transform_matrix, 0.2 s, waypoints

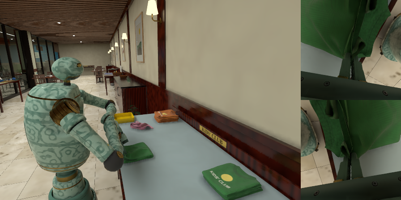R 356 -85 66, 33 1 -94, 94 3 33, 5. L 351 46 66, 33 2 -94, -94 -4 -33, 5. Base. Camera 168 -1108 659, 34 91 -23, 94 -35 -3
right matrix: -0.034 0.944 0.328 0.356 0.999 0.033 0.008 -0.085 -0.003 0.328 -0.945 0.066; gripper: 0.005
left matrix: 0.044 -0.944 0.327 0.351 -0.999 -0.040 0.019 0.046 -0.005 -0.327 -0.945 0.066; gripper: 0.005
base: 0.000 0.000 0.000

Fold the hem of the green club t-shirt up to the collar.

right matrix: -0.032 0.937 0.347 0.351 0.999 0.032 0.008 -0.085 -0.004 0.347 -0.938 0.059; gripper: 0.000
left matrix: 0.043 -0.940 0.338 0.348 -0.999 -0.040 0.014 0.047 0.000 -0.338 -0.941 0.059; gripper: 0.006
